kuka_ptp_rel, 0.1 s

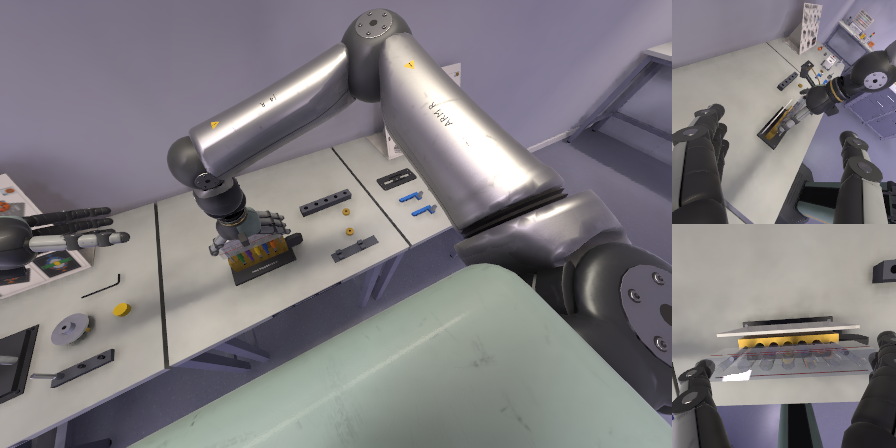R joints 106 4 -110 101 -68 -1 -86, 503 45 136, 22 3 -98, 4 -100 -2, 126, tips 0 -88 137, 23 99 131, 0 97 132, -23 101 130. L joints 145 81 -146 115 -32 39 -173, 510 249 308, 25 -81 -52, -78 -49 39, 126, tips 0 76 145, 23 -74 147, 0 -74 147, -23 -74 147. Torso joints 787. Base. Camera 120 -28 653, 52 -25 -82, -43 -90 0

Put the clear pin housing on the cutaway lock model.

R: PTP_REL {A1 -0.35, A2 -0.05, A3 -0.27, A4 -0.16, A5 0.24, A6 -0.33, A7 -0.13}
L: PTP_REL {A1 -0.03, A2 -0.05, A3 0.00, A4 -0.02, A5 0.05, A6 0.00, A7 0.03}
